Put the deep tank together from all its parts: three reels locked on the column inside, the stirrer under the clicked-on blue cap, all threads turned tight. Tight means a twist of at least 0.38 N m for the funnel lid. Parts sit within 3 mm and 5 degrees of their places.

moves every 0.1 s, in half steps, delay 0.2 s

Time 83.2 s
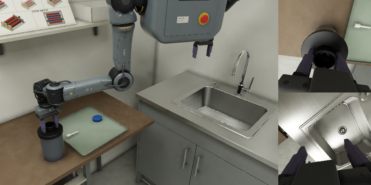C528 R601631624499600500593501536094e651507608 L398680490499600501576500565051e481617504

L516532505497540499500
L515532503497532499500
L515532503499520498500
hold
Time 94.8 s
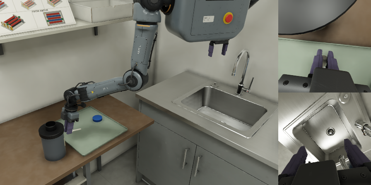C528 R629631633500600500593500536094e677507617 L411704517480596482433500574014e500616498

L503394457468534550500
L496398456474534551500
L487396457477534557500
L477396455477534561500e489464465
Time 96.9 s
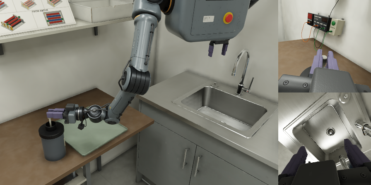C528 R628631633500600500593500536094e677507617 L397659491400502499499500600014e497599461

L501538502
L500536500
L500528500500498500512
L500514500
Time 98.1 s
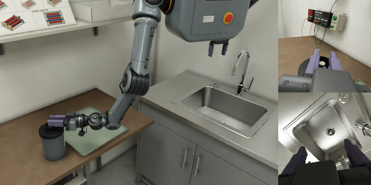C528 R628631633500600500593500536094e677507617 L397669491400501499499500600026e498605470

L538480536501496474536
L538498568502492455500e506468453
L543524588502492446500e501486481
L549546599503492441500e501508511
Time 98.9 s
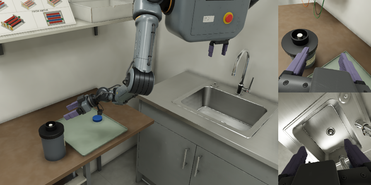C528 R629631633500600500593500536094e677507617 L413674515415552491490500599076e501601463

L548572593508492445500
L548572590509492447500
L549570592510492448500
L548570593511492450500
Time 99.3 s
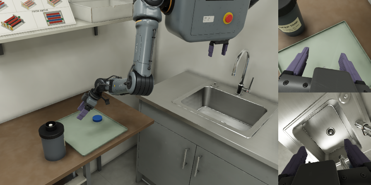C528 R628631633500600500593500536094e677507616 L424690536444582490483500599076e502610478

L546568594512492452500
L548562593513492454500
L540546576510494465500
L528530551507496475500
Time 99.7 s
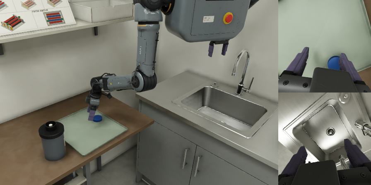C528 R629631633500600500593500536094e677507616 L434705557479598495476500597076e506617503

L514516524504498486500
L504506511
L502502503
hold
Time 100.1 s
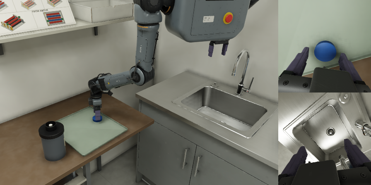C528 R628631633500600500593500536094e677507616 L441713569500600500473500596076e505617519

hold
hold
hold
L499514498
L499526498
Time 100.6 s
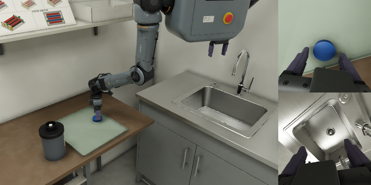C528 R628631633500600500593500536094e677507616 L441713570500600500473500596076e505617520

L500526500
L500520500
L500512500
L500504500
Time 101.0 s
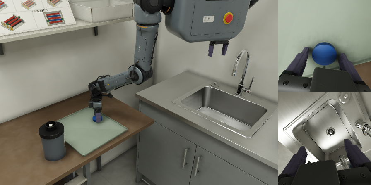C528 R628631633500600500593500536094e677507616 L441718569500600500473500596076e503617521

hold
L500500500502500499471
hold
L500500500500500500500
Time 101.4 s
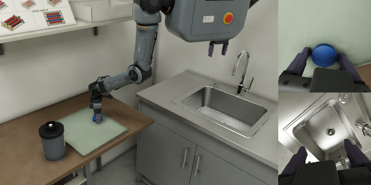C528 R628631633500600500593500536094e677507616 L441719569500600500473500596076e502617522

hold
hold
L500500500
hold
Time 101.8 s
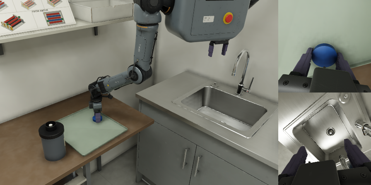C528 R628631633500600500593500536094e677507616 L441719569500600500473500596058e502617522

hold
L495478491
L487452477500498500500
L474438450500494500500
L462430428500492500500
L456426417499492498500
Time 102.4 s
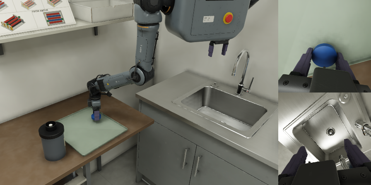C528 R629631633500600500593500536094e677507616 L439712566500600501472499596058e505617519

L455424415499492498500
L454424414500490500500
L453428412498490501500
L453432412497492499500
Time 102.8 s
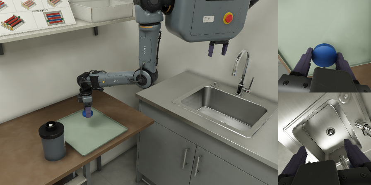C528 R628631633500600500593500536094e677507616 L429695548500600501466499594058e509617513

L453432412499492498500
L452434410500490500500
L451436408500490500500
L450440407500492500500
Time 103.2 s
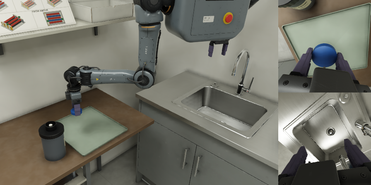C528 R628631633500600500593500536094e677507616 L419680528500600501459500591058e508617512

L447448406498492501500
L446460400498490501500
L446472400499490498500
L458490421500494500500
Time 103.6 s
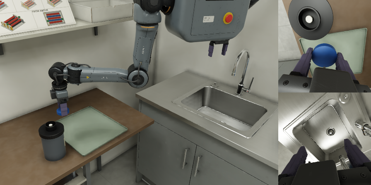C528 R629631633500600500593500536094e677507616 L407668507500600500453499588058e500617513

L472506447498496501500
L486512471
L492506486
hold
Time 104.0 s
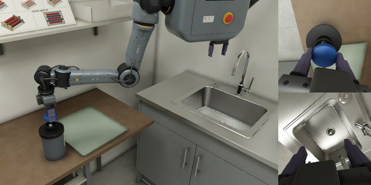C528 R629631633500600500593500536094e677507616 L399666492500600500449500586058e488615509

hold
hold
L501514502
L501526502
L501528502
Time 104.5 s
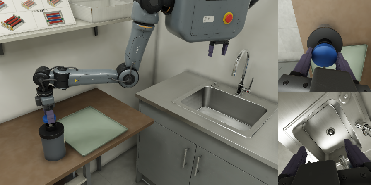C528 R628631633500600500593500536094e677507616 L399667491500600500449500586058e487615509

L500526500
L500524500
L501522502
L504520503
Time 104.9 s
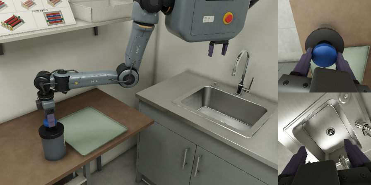C528 R628631633500600500593500536094e677507616 L399673491500600500449500586058e488615508

L507520501
L510524501
L513530502
L514530504
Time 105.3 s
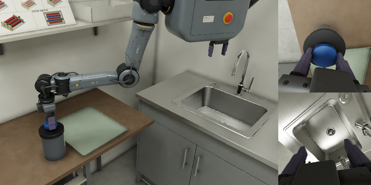C528 R628631632500600500593500536094e677507616 L399676491499600500449500586058e488615508

hold
L515526503
hold
L514524504
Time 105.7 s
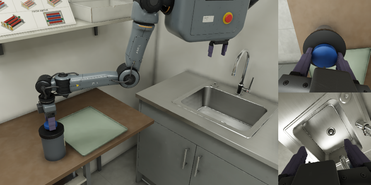C528 R628631632499600500593500536094e677507617 L399677491499600499449500586058e489615508

L508510502
L503498501
L500496500
L497494499
hold
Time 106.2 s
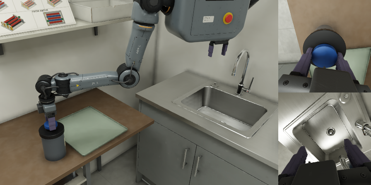C528 R628631633500600500593500536094e677507616 L399677491499600500449500586058e488615508

hold
hold
L500500500
hold
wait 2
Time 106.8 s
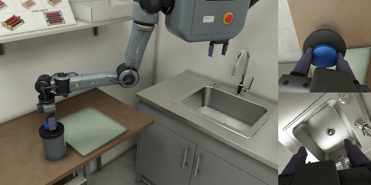C528 R629631633500600500593500536094e677507616 L399677491500600500449500586058e488615508

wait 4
L497498499500500500517
L496496500
L496496500502500499500
L498492501
L500470500500500500500
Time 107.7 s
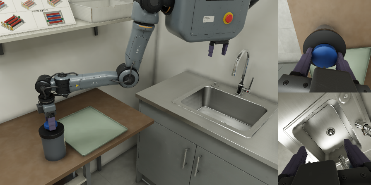C528 R629631633500600500593500536094e677507616 L399677491500600500449500586058e488615508

L500452496
L489452472
L475460443
L462468416
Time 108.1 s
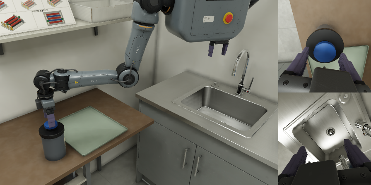C528 R629631633500600500593500536094e677507616 L398669490500600500449500586075e487615509

L458476404
L464482419
L475486443
L488494470
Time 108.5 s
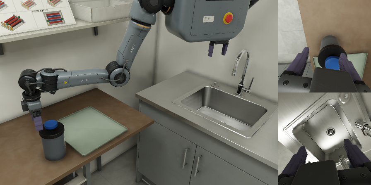C528 R628631632500600500593500536094e677507616 L390663472500600501449499586075e477611503

L495498487
L498500497
hold
hold
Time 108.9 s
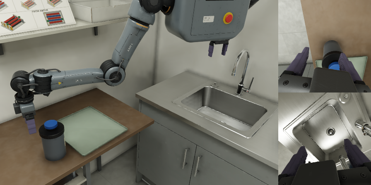C528 R629631633500600500593500536094e677507616 L387661466500600501449499586075e472608499

hold
hold
hold
hold
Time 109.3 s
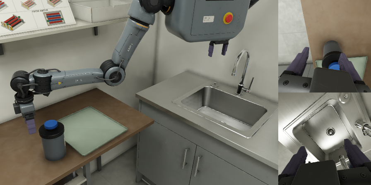C528 R628631633500600500593500536094e677507616 L387661466500600500449500586075e472608499

hold
hold
hold
hold
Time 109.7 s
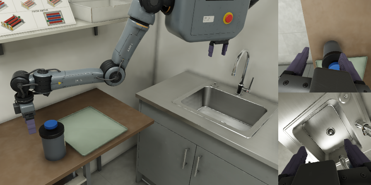C528 R628631633500600500593500536094e677507616 L387661466500600500449500586075e472608499

done
